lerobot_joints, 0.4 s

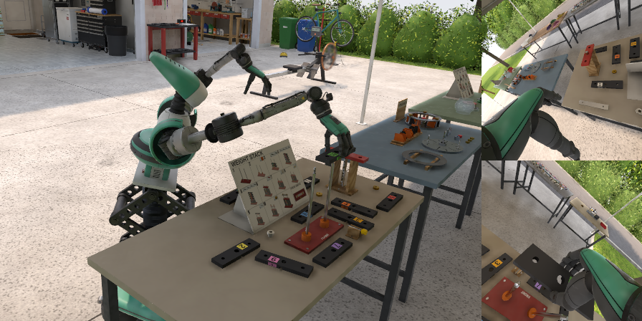R joints 137 40 -107 45 81 -84 40, 666 -451 366, 2 2 -100, 77 -64 0, 50, tips 15 17 124, 21 82 126, 3 81 126, -12 80 122, -28 79 109. L joints 149 60 -89 105 97 -98 46, 459 231 416, 0 0 -100, -100 0 0, 96, tips 15 12 123, 21 -106 124, 4 -106 125, -13 -107 122, -28 -104 102. Torso joints 184. Base. Camera 150 -1915 907, 11 92 -37, 99 -9 5
{"right_j1.pos": 136.6, "right_j2.pos": 40.4, "right_j3.pos": -107.4, "right_j4.pos": 45.1, "right_j5.pos": 81.0, "right_j6.pos": -83.7, "right_j7.pos": 40.5, "right_grip.pos": 52, "right_thumb_x.pos": 15.3, "right_thumb_y.pos": 16.7, "right_thumb_z.pos": 124.4, "right_index_x.pos": 20.8, "right_index_y.pos": 82.2, "right_index_z.pos": 125.7, "right_middle_x.pos": 3.4, "right_middle_y.pos": 81.1, "right_middle_z.pos": 125.6, "right_ring_x.pos": -12.4, "right_ring_y.pos": 79.8, "right_ring_z.pos": 121.5, "right_little_x.pos": -27.5, "right_little_y.pos": 79.2, "right_little_z.pos": 109.5, "left_j1.pos": 148.5, "left_j2.pos": 59.7, "left_j3.pos": -89.1, "left_j4.pos": 104.7, "left_j5.pos": 97.4, "left_j6.pos": -97.9, "left_j7.pos": 45.7, "left_grip.pos": 100, "left_thumb_x.pos": 15.1, "left_thumb_y.pos": 12.0, "left_thumb_z.pos": 123.1, "left_index_x.pos": 21.1, "left_index_y.pos": -105.7, "left_index_z.pos": 124.2, "left_middle_x.pos": 4.0, "left_middle_y.pos": -106.2, "left_middle_z.pos": 125.3, "left_ring_x.pos": -12.5, "left_ring_y.pos": -106.9, "left_ring_z.pos": 121.5, "left_little_x.pos": -28.1, "left_little_y.pos": -104.4, "left_little_z.pos": 102.2, "t1.pos": 184.5, "forward.pos": 0.0, "left.pos": 0.0, "turn_left.pos": 0.0}

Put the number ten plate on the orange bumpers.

{"right_j1.pos": 136.4, "right_j2.pos": 42.9, "right_j3.pos": -107.3, "right_j4.pos": 49.6, "right_j5.pos": 80.1, "right_j6.pos": -83.3, "right_j7.pos": 42.8, "right_grip.pos": 36, "right_thumb_x.pos": 17.4, "right_thumb_y.pos": 53.8, "right_thumb_z.pos": 112.4, "right_index_x.pos": 20.1, "right_index_y.pos": 61.0, "right_index_z.pos": 122.4, "right_middle_x.pos": 4.0, "right_middle_y.pos": 68.1, "right_middle_z.pos": 122.5, "right_ring_x.pos": -12.6, "right_ring_y.pos": 73.6, "right_ring_z.pos": 120.8, "right_little_x.pos": -27.4, "right_little_y.pos": 79.4, "right_little_z.pos": 109.5, "left_j1.pos": 148.6, "left_j2.pos": 60.1, "left_j3.pos": -89.0, "left_j4.pos": 105.0, "left_j5.pos": 97.4, "left_j6.pos": -98.0, "left_j7.pos": 45.6, "left_grip.pos": 100, "left_thumb_x.pos": 15.1, "left_thumb_y.pos": 12.0, "left_thumb_z.pos": 123.1, "left_index_x.pos": 21.1, "left_index_y.pos": -105.7, "left_index_z.pos": 124.2, "left_middle_x.pos": 4.0, "left_middle_y.pos": -106.2, "left_middle_z.pos": 125.3, "left_ring_x.pos": -12.5, "left_ring_y.pos": -106.9, "left_ring_z.pos": 121.5, "left_little_x.pos": -28.1, "left_little_y.pos": -104.4, "left_little_z.pos": 102.2, "t1.pos": 184.9, "forward.pos": 0.0, "left.pos": -0.1, "turn_left.pos": 0.0}
